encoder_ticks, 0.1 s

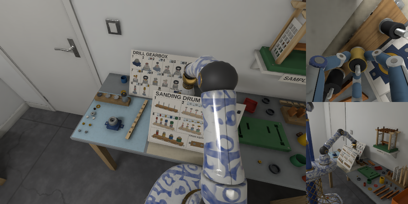R joints -13 49 -4 82 4 49 -3, 596 98 78, 0 0 -100, 98 19 0, 29, tips 0 -21 146, 20 12 146, -20 11 146. Torso joints 581. Base. Camera 14 166 780, 61 13 -78, 20 -98 0
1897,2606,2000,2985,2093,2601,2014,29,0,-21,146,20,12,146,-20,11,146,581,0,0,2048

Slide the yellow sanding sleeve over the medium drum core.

1897,2607,2000,2985,2093,2600,2014,29,0,-23,146,21,12,146,-21,11,146,581,0,0,2048
